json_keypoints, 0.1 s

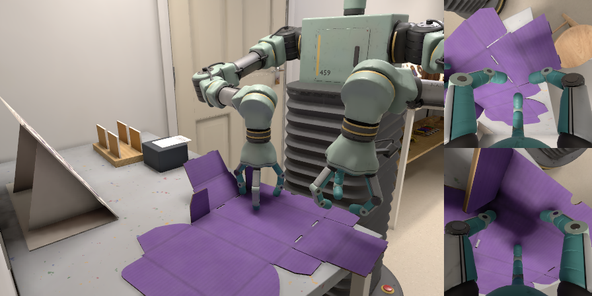R 496 -23 17, 0 1 -100, 0 100 1, 84, tips 0 -50 147, 44 25 146, -44 25 147. L 544 205 86, 1 -14 -99, 0 99 -14, 40, tips 0 28 132, 24 -14 133, -24 -14 133. Base. Camera 1122 420 416, -70 -63 -33, -66 75 -3
{"right": {"points": [495.3, -23.6, 137.4, 495.8, -74.9, 17.0, 495.8, 29.5, 17.8], "thumb": [0.0, -50.1, 146.8], "index": [43.6, 24.7, 146.4], "middle": [-43.9, 24.7, 146.7]}, "left": {"points": [542.6, 221.7, 204.8, 543.9, 234.8, 81.9, 543.7, 175.6, 90.1], "thumb": [0.0, 27.6, 132.3], "index": [24.3, -13.8, 132.7], "middle": [-24.3, -13.8, 132.8]}, "base": [0.0, 0.0, 0.000]}

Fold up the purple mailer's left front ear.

{"right": {"points": [495.6, -24.0, 129.1, 495.8, -76.0, 9.0, 495.8, 28.3, 9.2], "thumb": [0.0, -50.2, 146.8], "index": [42.8, 24.7, 146.8], "middle": [-43.8, 25.0, 147.0]}, "left": {"points": [479.2, 221.8, 203.4, 479.0, 234.3, 80.4, 478.9, 175.2, 88.9], "thumb": [0.0, 27.5, 132.2], "index": [23.8, -14.1, 132.8], "middle": [-23.8, -14.1, 132.9]}, "base": [0.0, -0.1, 0.000]}
